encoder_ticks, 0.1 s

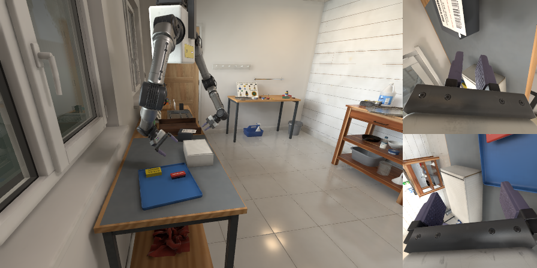R joints 7 45 -122 96 -63 -83 27, 38 -262 147, 74 13 -66, -58 -36 -73, 94. L joints 17 34 -76 80 75 -84 -58, 158 197 127, -76 -9 -64, 64 -20 -74, 24. Torso joints 699. Base. Camera 404 -1204 605, -18 92 -35, 98 20 2
2130,2563,655,3142,1329,1105,2359,94,2243,2435,1187,2961,2903,1091,1392,24,699,0,0,2048

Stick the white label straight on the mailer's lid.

2130,2563,655,3143,1330,1105,2358,94,2217,2456,1194,2936,2912,1093,1454,24,699,0,0,2048
